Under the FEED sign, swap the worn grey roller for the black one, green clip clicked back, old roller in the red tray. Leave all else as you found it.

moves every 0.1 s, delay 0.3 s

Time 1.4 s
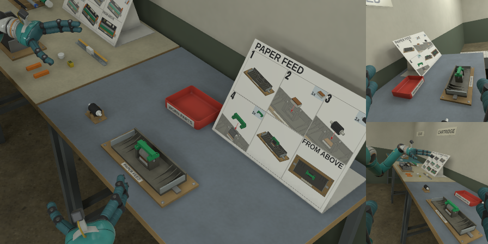C539 R459681414479507598595476522126t500425646i512574647m488574647e427736347 L418678557592506460460527412126t500575645i512426647m488426647e321734569

hold
B501498503
B502493512
B504485524
B507478536
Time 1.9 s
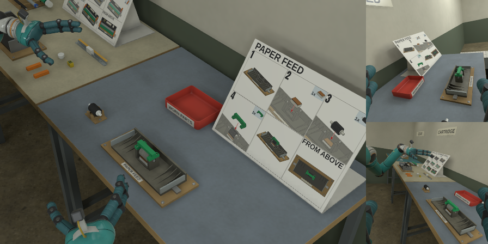C539 R460681414479507597595476522126t500425646i512574647m488574647e427736347 L418678557592506460460527412126t500575645i512426647m488426647e321734569

B509473545
B510470550
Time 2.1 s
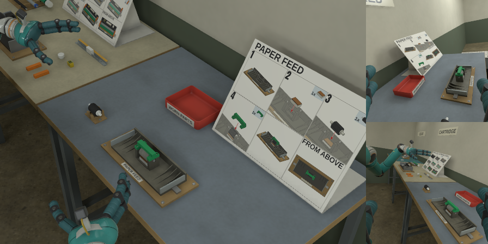C539 R460681415478508597594476523126t500425646i512574647m488574647e429736347 L417678557592506462461527412126t500575645i512426647m488426647e320734568

B511468554
B511468554
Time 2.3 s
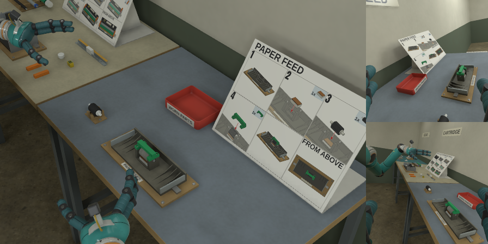C539 R464681417473508596593476528126t500425646i512574647m488574647e436736348 L414678557594506466466527410126t500575645i512426647m488426647e316734562

B510469552
B509473545
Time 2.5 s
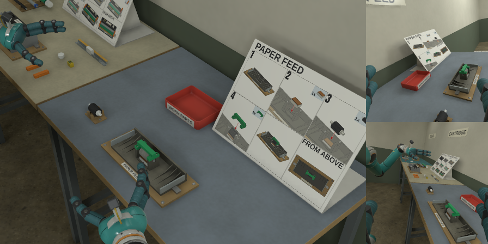C539 R471681421464508593590476537126t500425646i512574647m488574647e447736349 L408678555597506475475527407126t500575645i512426647m488426647e311734554

B507478537
B505484528
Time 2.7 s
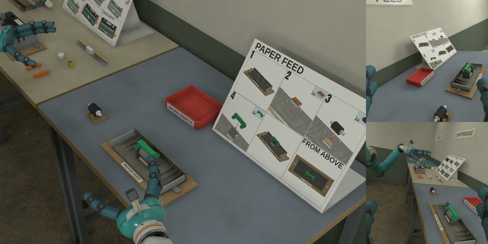C539 R477681425456507590586476544126t500425646i512574647m488574647e459736352 L402678554598506484483527405126t500575645i512426647m488426647e306734545

B503491516
hold
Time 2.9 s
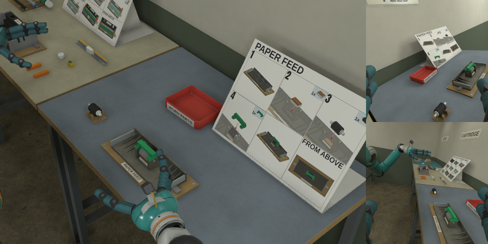C539 R481681429450507586583476550126t500425646i512574647m488574647e468736355 L398678552599506490489527404126t500575645i512426647m488426647e302734537

hold
hold
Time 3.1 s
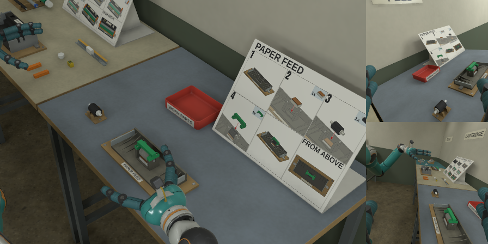C539 R483681431448507585582477552126t500425646i512574647m488574647e474736357 L396678552600506493492527404126t500575645i512426647m488426647e300734531

hold
hold
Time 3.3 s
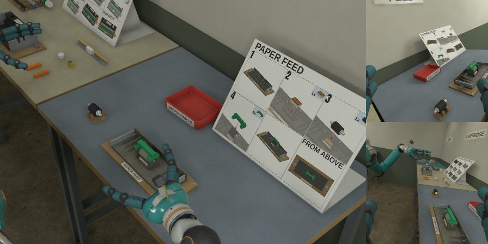C539 R483681432447507584581477553126t500425646i512574647m488574647e476736358 L396678552600506494493527404126t500575645i512426647m488426647e300734530

hold
hold
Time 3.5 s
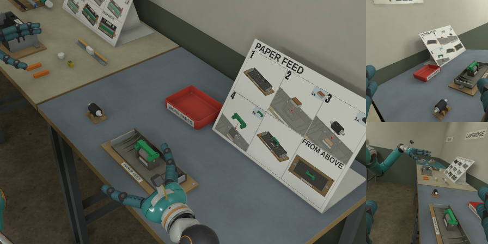C539 R483681432447508584581476553126t500425646i512574647m488574647e475736358 L395678552600506494493527404126t500575645i512426647m488426647e300734530

R500503506497500499500t500507500i500493500m500493500 L507505502502499501500t500492500i500508500m500508500
R500506514494500497500t500512500i500488500m500488500 L517510503505497502500t500488500i500512500m500512500
R501509523491501495500t500511500i500489500m500489500 L527516506508495503500t500489500i500511500m500511500
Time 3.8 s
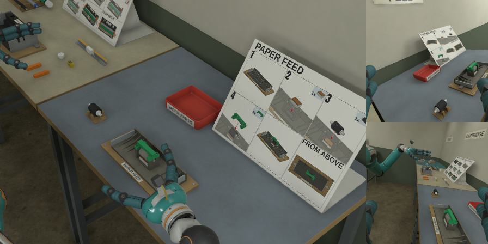C539 R483681432447507585581476553126t500425646i512574647m488574647e475736358 L395678552600506494493527404126t500575645i512426647m488426647e300734530

R501511529488501494500t500509499i500490499m500490499 L535521508510494504500t500491500i500511500m500511500
R501513534486501493500t500507500i500489500m500489500 L541525509512493505500t500493500i500511500m500511500
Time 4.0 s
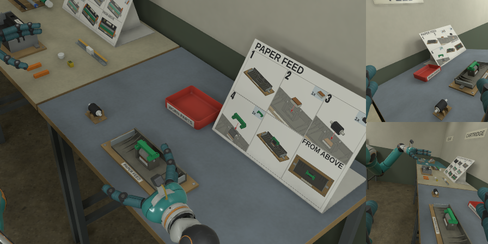C539 R483682432447509584581477554126t500427646i512572647m488572647e476736358 L396679552600507495493528404126t500573646i512428647m488428647e300734530

R501515537485501492500t500506500i500489500m500489500 L544527509513492505500t500494500i500511500m500511500
R500516539484501491500t500506500i500488500m500488500 L546529509514491506500t500494500i500511500m500511500
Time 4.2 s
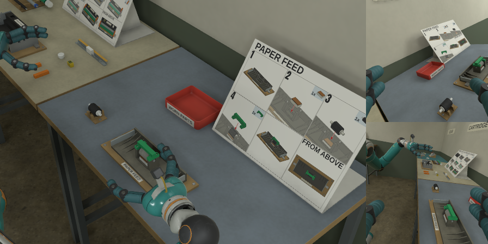C539 R483684437448516584581477555109t500436646i512563647m488563647e478733359 L402682553600509498495533406110t500564646i512437647m488437647e301733532

R500516539483501491500t500507500i500489500m500489500e519475523 L546527508513491507500t500494500i500511500m500511500
R501516539483502491500t500507500i500489500m500489500e518475529 L546525505513492509500t500493500i500511500m500511500e534496522
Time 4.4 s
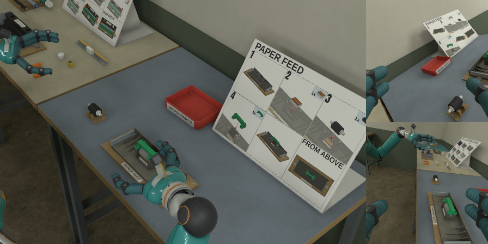C539 R483687444449527582580479557099t500441646i512556647m488556647e482729360 L411687556599512504499541409098t500559646i512444647m488444647e303732534

R501516539484502492500t500508500i500489500m500489500 L543523502513493511500t500492500i500511500m500511500e540495523
R500516540484501492500t500509500i500495500m500495500 L538518497511494514500t500491500i500505500m500505500e541488525
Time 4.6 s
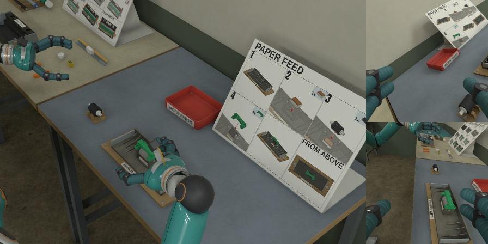C539 R483690450451537579579480558091t500443646i512551647m488551647e486723364 L418692557598515510501547412091t500557646i512449647m488449647e306731538

R499516540484501492500t500509500i500495500m500495500 L532512493509495516500t500491500i500505500m500505500
R500516540484502491500t500509500 L524505488507496517500t500491500
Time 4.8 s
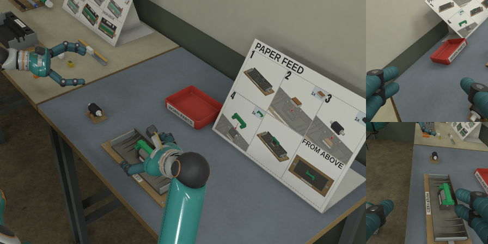C539 R483695461456553572578483561077t500448646i512543647m488543647e490718370 L431699559596520519504558419078t500552646i512457647m488457647e313730543

R500517539484502491500t500501500i500496500m500496500 L517500485505498518500t500500499i500502500m500502500
R499515536486501492500t500512498i500488498m500488498 L511494482503499519500t500493499i500508499m500508499
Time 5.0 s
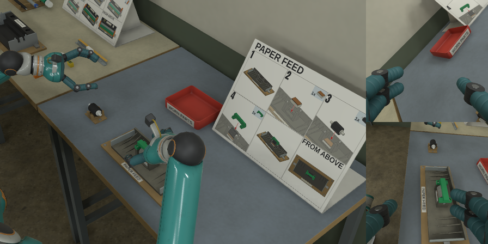C539 R483698469459564565577486562067t500453646i512537647m488537647e493713378 L439703559593528525501565424067t500547646i512462647m488462647e322728548

R499513532488501494500t500503499i500498499m500498499 L506492480500499519500t500497500i500501500m500501500
R500510524491501495500t500514498i500493499m500493499 L503490478499500519500t500491499i500506499m500506499
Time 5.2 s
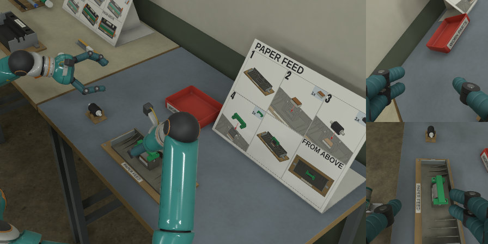C539 R484702477464574557577488563060t500459646i512536647m488536647e495708387 L445705556588537530495569428060t500541646i512464647m488464647e331722553

R500506516494501496500t500498501i500506501m500506501 L502490478499500519500t500499500i500497500m500497500
R500503508497500498500t500497501 L502490479500500517500
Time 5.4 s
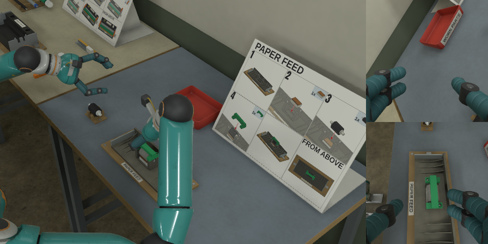C539 R484706485470582549577491563053t500462646i512532647m488532647e495703397 L447704553582548532486569429057t500540645i512466647m488466647e339713558

L503492481500500515500e538476500
L502494486500500512500e528479499
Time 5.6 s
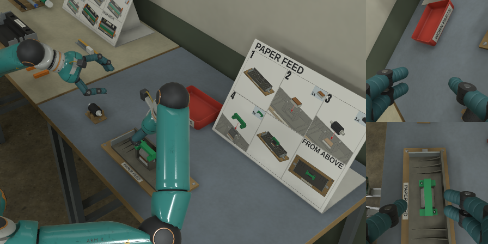C539 R484708490472586544577493564047t500466645i512530646m488530646e494700404 L447703549576557532480567429052t500537646i512468647m488468647e348706561

L501495491500500508500e517483499
L500497496499500504500e507490500
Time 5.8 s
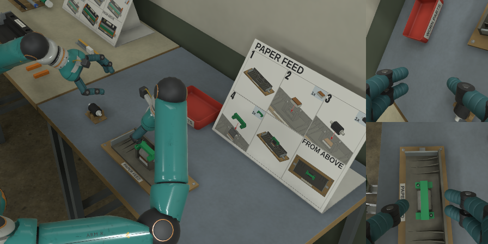C539 R484709492475588540577493564049t500466645i512532647m488532647e494699406 L448701544566568532469563429051t500535645i512467646m488467646e358701561

hold
hold
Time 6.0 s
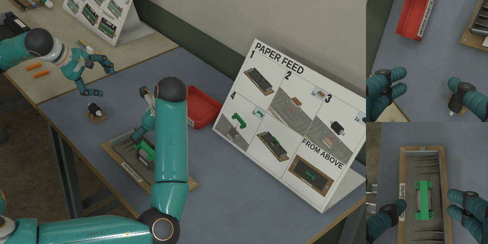C539 R484709492475588540577493564052t500465646i512534647m488534647e494699406 L448700541560573532464561429053t500536645i512466646m488466646e364696561

hold
R499502500497500498500t500504500i500496500m500496500
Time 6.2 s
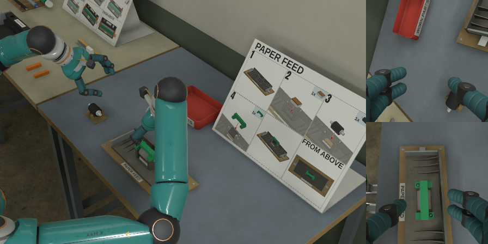C539 R484709492475588540577493564053t500464646i512534647m488534647e494699406 L448699539556576532461558429054t500536645i512465646m488465646e366693561

R498505501494501496500t500512500i500488500m500488500e500490505
R497508503491501495500t500512500i500488500m500488500e500483508
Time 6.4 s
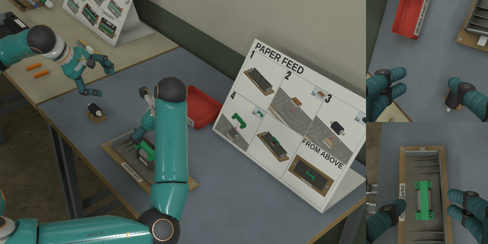C539 R484709492475588540577493564053t500464646i512535647m488535647e494699406 L448699539556577532461558429054t500536645i512465646m488465646e366693561

R496510504488500493500t500506500i500496500m500496500e499478511
R495512504486500492500t500510497i500493498m500493498e498474515
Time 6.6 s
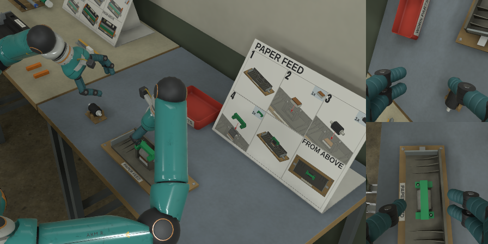C539 R484709492475588540577493564053t500464646i512534647m488534647e494699407 L448699539556577532461558429054t500536645i512465646m488465646e366693561

R495513504486501491500t500504500i500496500m500496500e496476517
R497514504488501492500t500509497i500492498m500492498e495480516
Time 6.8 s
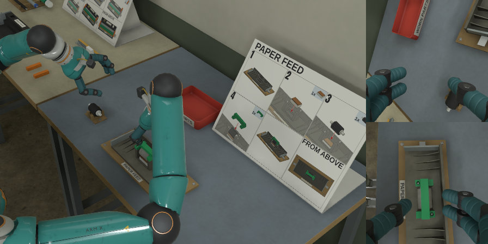C539 R483711493479592533577494564035t500474646i512526647m488526647e494695408 L448699539556577532461558429054t500536645i512465646m488465646e366693561

R497513503490500494500t500517494i500486496m500486496e495485513
R498514501494500496500t500503501i500496501m500496501e497494508
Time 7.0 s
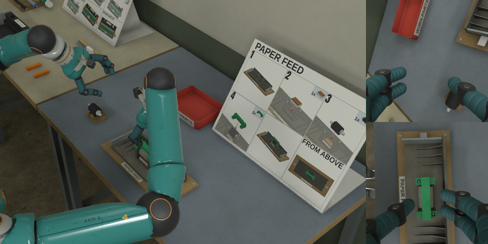C539 R482714493485596523577496564030t500477645i512524646m488524646e493690412 L448699539556577532461558429054t500536645i512465646m488465646e366693561

R500513500t500498503i500499502m500499502e500501500
R500509500t500497504i500504502m500506502e501503498
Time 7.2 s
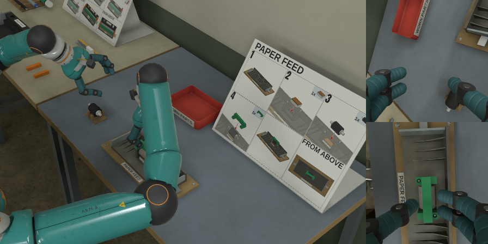C539 R482716494490598516577497564023t500480645i512521646m488521646e492685415 L448699539556577532461558429054t500536645i512465646m488465646e366693561

Rt500495503i500499500m500499500e500506500
R501508500t500497502i500496499m500496499
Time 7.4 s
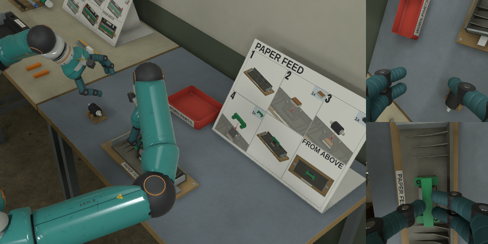C539 R482720494495599509577498564005t500491641i512513644m488513644e491684417 L448699539556577532461558429054t500536645i512465646m488465646e366693561

hold
Rm500497499 L501501500
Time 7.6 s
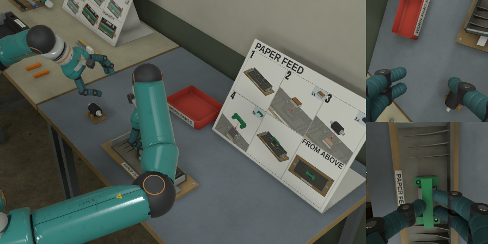C539 R482720494495599510577498564007t500491642i512515646m488516646e491683417 L448699539556577532461558429054t500536645i512465646m488465646e366693561

hold
R501506500i500497499
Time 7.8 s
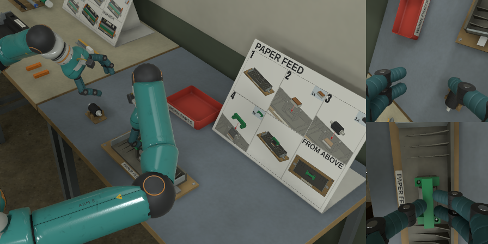C539 R482720494495599510577498564007t500491642i512515646m488516646e491684417 L448699539556576532461558429054t500536645i512465646m488465646e366693561

R501504500
R500501500t500498502m500497499
R500497500t500499501i500496499m500496499
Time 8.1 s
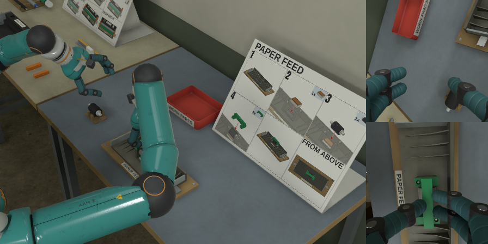C539 R482720494495599510577498564006t500491642i512514646m488515646e491684417 L448699539556577532461558429054t500536645i512465646m488465646e366693561

R500492500500501500500t500500501 L501500499t500496500i500504500m500504500
R500483498502504499500t500500501 L504501494498502501500i500503500m500503500e503497500
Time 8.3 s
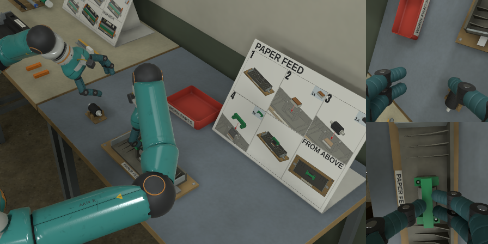C539 R482720494495599509577498564007t500490642i512514646m488515646e491684417 L448699539556577532461558429054t500536645i512465646m488465646e366693561

R502476495504507497500t500501500m500498499 L509503488496504501500t500485497i500512498m500512498e504493500
R507477489506511495500t500502500i500498500m500497500 L515505480493507501500t500496500i500503500m500503500e510497498
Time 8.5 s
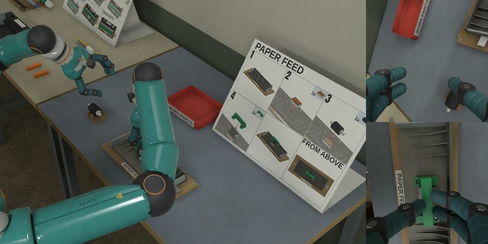C539 R482719494495599509577498564005t500490643i512512645m488513646e491683417 L448699539556577532461558429053t500536645i512465646m488465646e366693561

R511480483507513494500t500501502i500498501m500498501 L520506474491509501500t500486497i500512498m500512498
R516487476507514494500 L524508468489510502500t500505501i500497501m500497501
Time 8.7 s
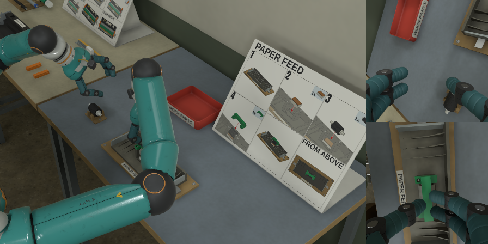C539 R482715493497599511579496561004t500490644i512510645m488511645e491682417 L449700537556578529459556428047t500533645i512468646m488468646e366693561

R519492471508514495500t500502501i500497501m500498501 L527509465488511502500t500506501
R519496470507514495500t500504501i500496501m500497501e508498460 L527509465488511502500
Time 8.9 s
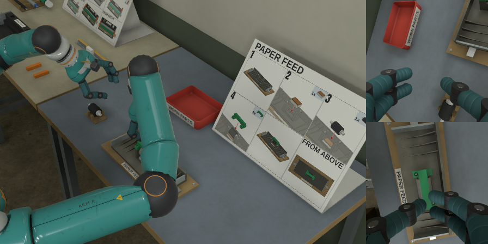C539 R484710491502599516584490553001t500491643i512510645m488510645e493680414 L453701532557580521454552428036t500526644i512473646m488473646e368692561

R512498482504509496500i500496500m500496500 L517506478492508501500
R504499494t500503499i500497499m500497499
